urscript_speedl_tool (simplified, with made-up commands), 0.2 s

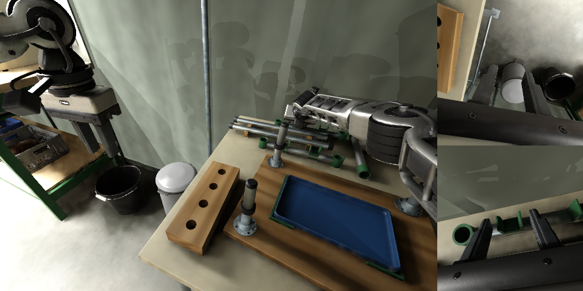R 333 380 672, 29 69 66, 92 0 -40, 54. L -233 223 289, 0 100 0, -96 0 27, 36. Base. Camera 426, 0 60 80, 100 0 0

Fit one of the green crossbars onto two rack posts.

right: speedl(in_tool([0.000, -0.003, -0.003, 0.00, 0.00, 0.00]), a=5)
right: rq_move(130)
left: speedl(in_tool([0.000, 0.000, 0.000, 0.00, 0.00, 0.00]), a=5)
left: rq_move(171)
set_base([0.000, 0.000, 0.00])
